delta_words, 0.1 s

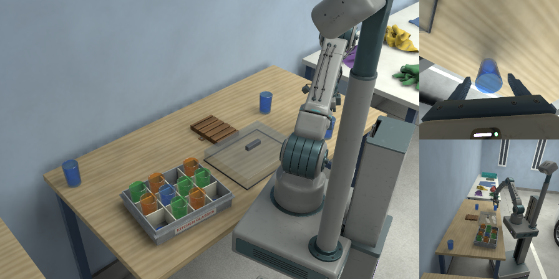R 467 998 1484, 14 99 -2, 16 0 99, 84. Base. Camera 1076, -1 59 81, 100 1 0

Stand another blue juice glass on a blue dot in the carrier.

R right 0 close 34 B500500500
